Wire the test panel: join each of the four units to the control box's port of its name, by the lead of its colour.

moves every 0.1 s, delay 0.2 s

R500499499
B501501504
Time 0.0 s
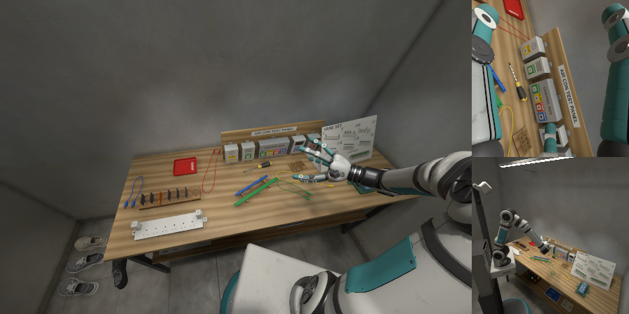C549 R565625354424529559560495580158t500410647i585472647m553573647r447573647l415472647e565534264 E518549

B504503515
B509506530
B513509545
B517512556
B519514565
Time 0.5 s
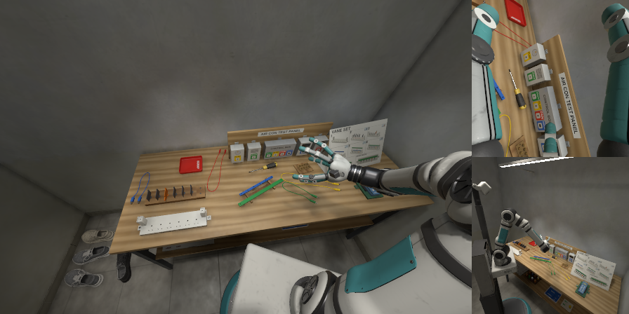C548 R564625354424529559560495580158t500410647i585472647m553573647r447573647l415472647e565534263 E518549

B520515571
B520516573
B520516571
B519514566
B517512558
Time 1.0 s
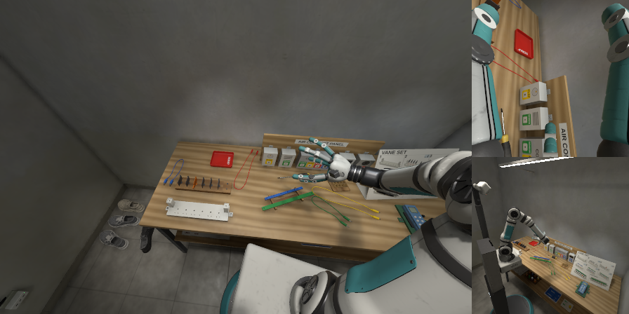C549 R564625354424529559560495580158t500410647i585472647m553573647r447573647l415472647e566534262 E518549

B513510548
B509507535
B505504519
hold
hold
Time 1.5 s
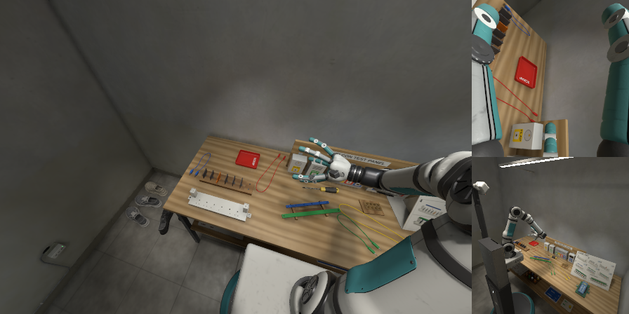C549 R564625353424529559560495580158t500410647i585472647m553573647r447573647l415472647e565534263 E518549

hold
hold
hold
hold
hold
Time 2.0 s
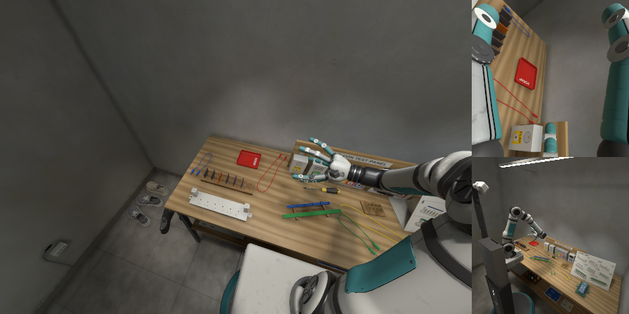C549 R565625354424529559560495580158t500410647i585472647m553573647r447573647l415472647e565534264 E518549

E499500
E484500
E455500
E423500
E401500
E399500
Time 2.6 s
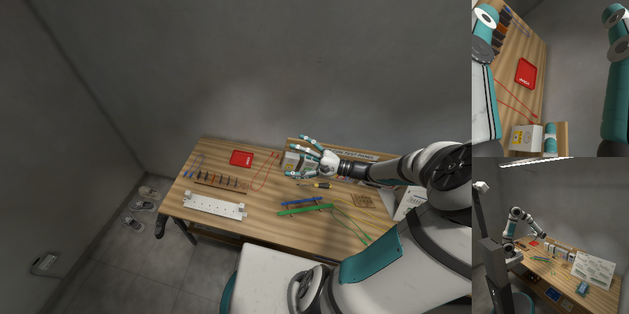C549 R552625360419529551552495585158t500410647i585472647m553573647r447573647l415472647e561534271 E512549

E418500
E450500
hold
hold
hold
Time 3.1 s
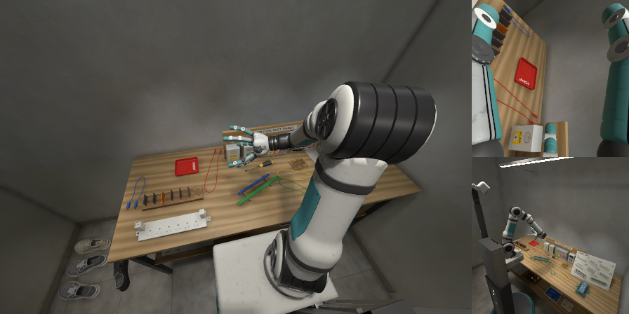C549 R492625373405529512511495599158t500410647i585472647m553573647r447573647l415472647e538534295 E487549

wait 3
Rt500506500i496501500m497496500r503496500l504501500
Rt500519505i481506505m488484505r512484505l519506505
Rt500534507i474509506m484477506r516477506l526509506
Rt500533504i474509504m484477504r516477504l526509504
Rt500523500i475508501m484479501r516477501l525508501
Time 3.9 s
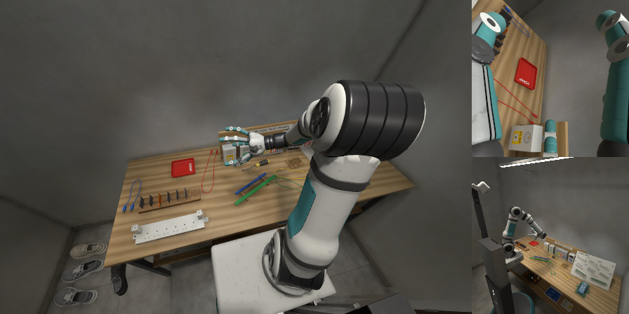C549 R490625373405529510510495599141t500422650i575475649m546564649r454564649l425475649e537534296 E486549

Rt500513498i481506499m488484499r517478499l519506499
Rt500511496i485505497m491488497r516478496l515505497
Rt500512495i489504497m494491497r516479494l511504497
Ri491503496m495493496r515479491l509503496
Rt500504498i494502497m496495497r514480489l506502497
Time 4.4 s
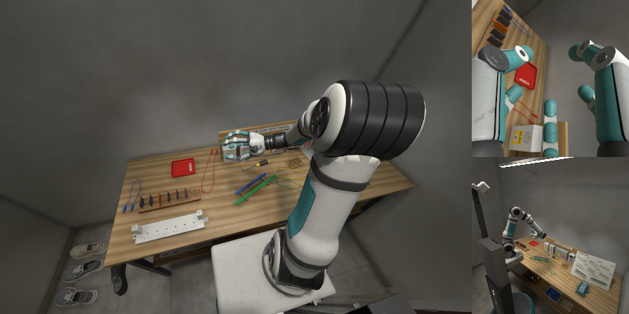C549 R490625373405529510510495599066t500457650i543486650m526536650r479529650l457486650e537534296 E486549

Rr513481487
Rr513483485
Rr512484484
Rr511486482
R501499499r509487481
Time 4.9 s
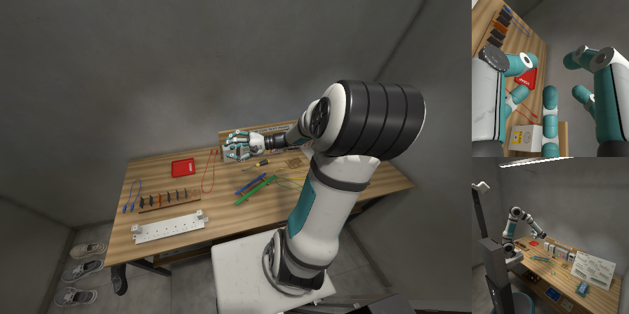C549 R490625373405529510510495599033t500463647i535489647m522530647r500500632l465489647e537534296 E486549

R502498498r508489480
Rr505493482
Rr503496486
Rr501499489
Rr500500491
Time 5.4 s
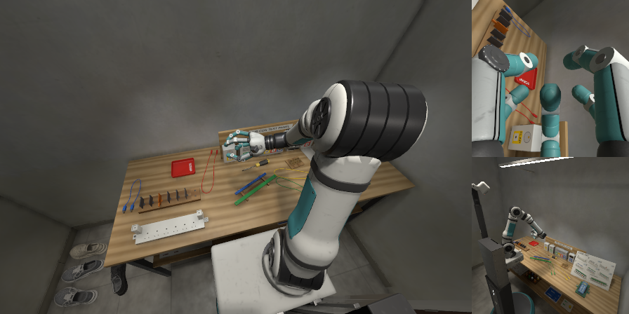C548 R490624373405529510510495599047t500463647i535489647m522530647r512483604l465489647e537534296 E486549

Rt500506500i492502500m494491500l510503500
hold
Ri493502500
hold
hold
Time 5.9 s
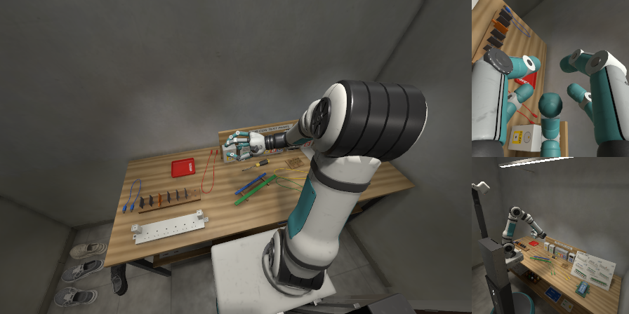C549 R490624373405529510510495599038t500469647i529490647m517523647r512483594l472491647e537534296 E486549

hold
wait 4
R510503504500505494500
R521508509500510487500
R530511512498515484500
R534513514496519483500
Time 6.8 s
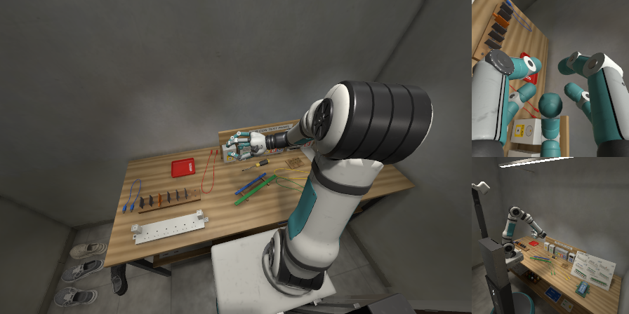C549 R493626374407535515514495599036t500469647i527491647m516521647r512483594l475492647e537533294 E486549

R537514516494521484500
R538515517493523487500
R537516517491524490500
R536516516490525493500
R535515516491526495500
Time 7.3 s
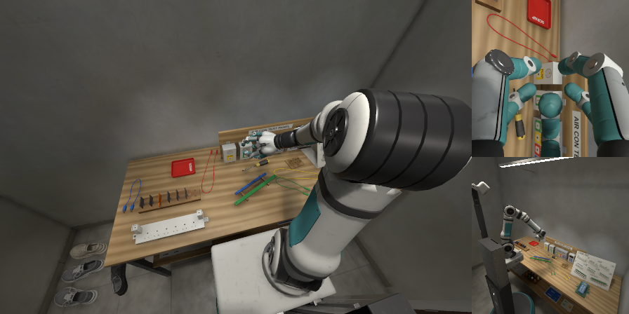C548 R512634383431560540548497588036t500469647i527491647m516521647r512483594l475492647e536531284 E486549

R534514516492526496500
R534514516492527497500
R533514516492527498500
R532514515493527499500
R531514515494527500500
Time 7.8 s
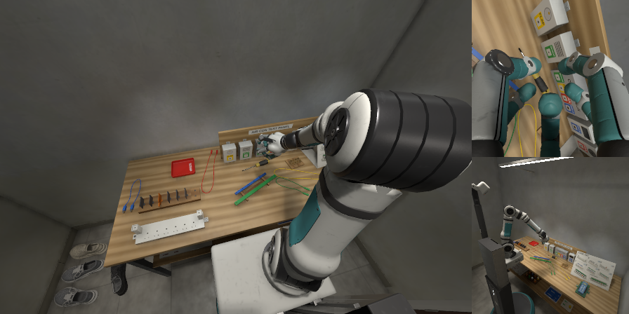C548 R532643393459572555583505555036t500469647i527491647m516521647r512483594l475492647e536531284 E486549

R529513514496527502500
R528513514497527503500
R528512514497528503500
R527512513498528503500
R525511512499527504500
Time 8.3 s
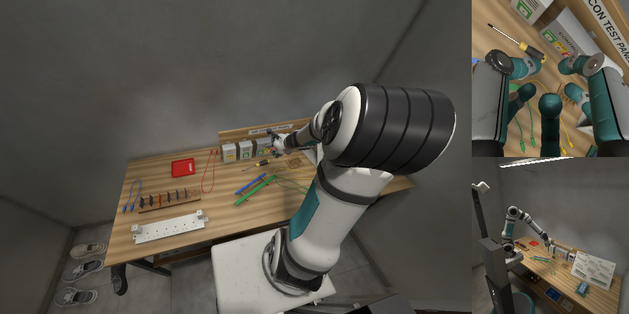C548 R549651401486577562599511507036t500469647i527491647m516521647r512483594l475492647e538532290 E486549

R525511512500527504500
R526511513500527504500
R526511513501527503500
R526511513501528501500
R527511514502528500500
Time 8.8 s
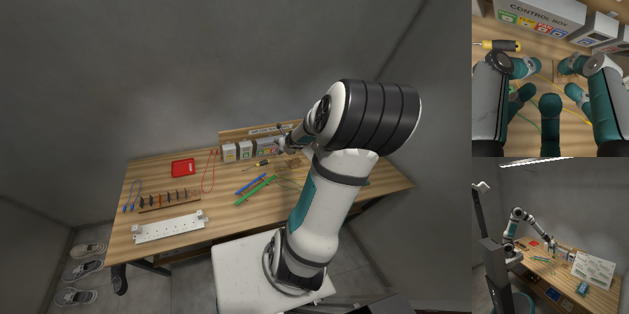C549 R564658408512578561589519458036t500469647i527491647m516521647r512483594l475492647e539535299 E486549

R528511515504527498500
R529512516504527496500
R530513516504526493500
R531514516505526492500
R531515517506525490500
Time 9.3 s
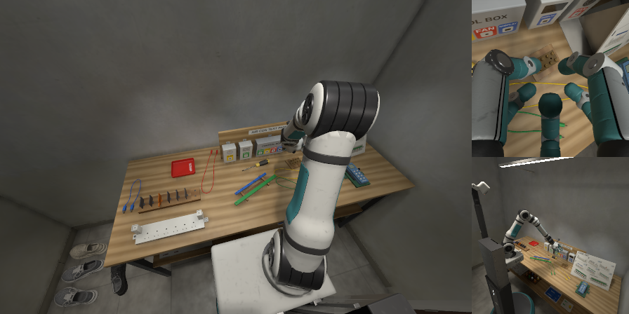C549 R580665416544575550557520420036t500469647i527491647m516521647r512483594l475492647e540542314 E486549

R532515517507524488500
R532515517508523486500
R531515517509522486500
R530515516509521485500
R529514515509519486500
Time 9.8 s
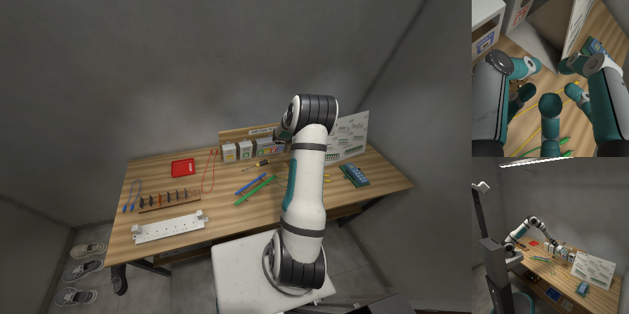C549 R598673424576557530521523405036t500469647i527491647m516521647r512483594l475492647e541559335 E486549

R525512513508515488500
R520509510506510491500
R512504505503505495500
hold
hold
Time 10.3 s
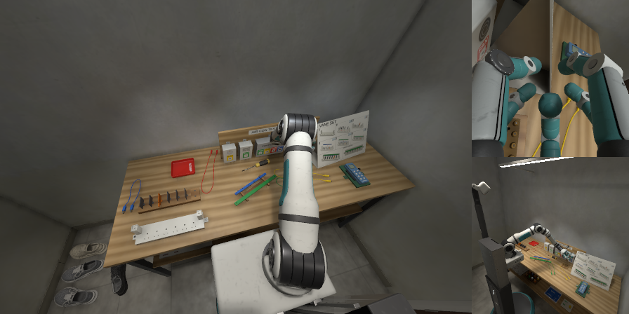C549 R612679430592537512499534406036t500469647i527491647m516521647r512483594l475492647e543583350 E486549

hold
hold
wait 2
R499499499
hold
hold
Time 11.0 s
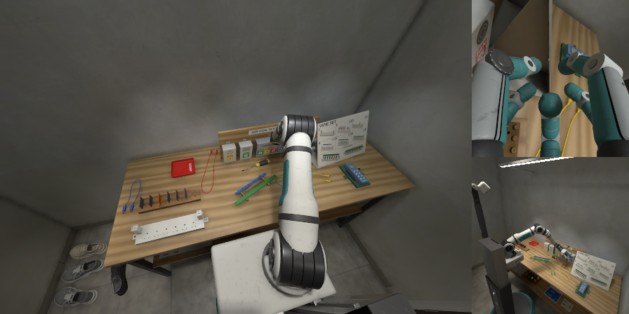C549 R612679430592536512499534406036t500469647i527491647m516521647r512483594l475492647e544584351 E486549

hold
R508501502
R517502504
R522503505
R523503505
R522503505
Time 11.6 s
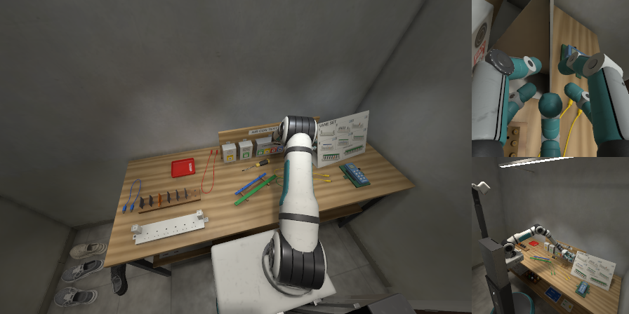C549 R615679432592536512499534406036t500469647i527491647m516521647r512483594l475492647e546586351 E486549

R520502505
R516502503
R512500502
R507500501
hold
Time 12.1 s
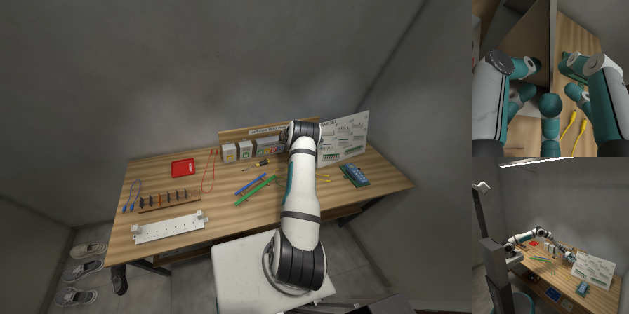C549 R626682434592537512499534406036t500469647i527491647m516521647r512483594l475492647e551591352 E486549

hold
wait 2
Rm498497501l503501501
hold
hold
Rm497497500l503501500
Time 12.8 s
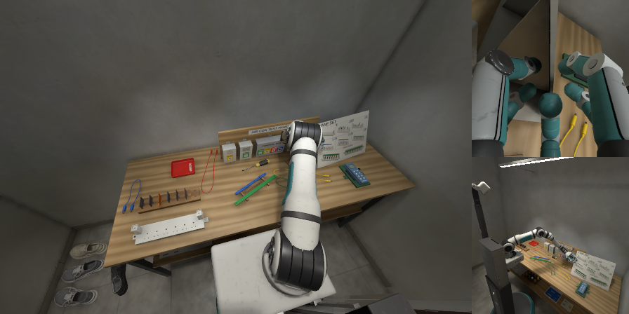C549 R628682435592536512499534406036t500469647i527491647m515521647r512483594l475492647e552592352 E486549

Rm497496499l504501500
Rm497496499l504501500
Rm497495499l505502499
Rm497495498l506502498
Rm497495498l506502498
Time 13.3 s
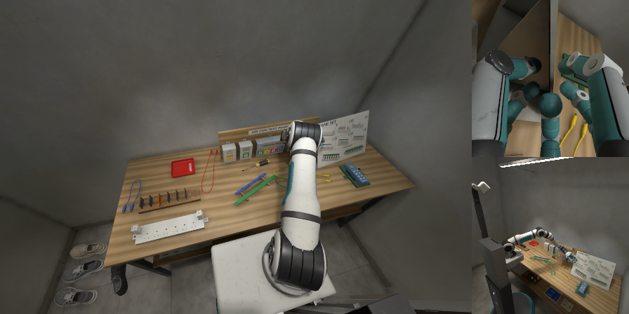C549 R628682435592536512499534406032t500469647i527491647m511516647r512483594l480493648e552592352 E486549

Rm496495498l506502498
Rm496496498l506502498
Rm496496498l506502498
Rm497496499l504501500
Rm496495497l506502497
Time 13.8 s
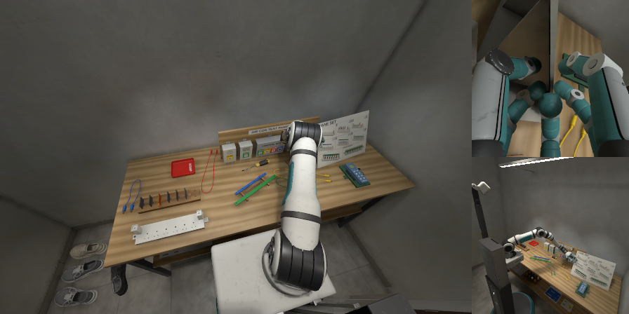C549 R628682435592536512499534406026t500469647i527491647m507509645r512483594l488496645e552592352 E486549

Rm496494496l507502496
hold
Rl506503496
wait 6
R507498501
R515498505
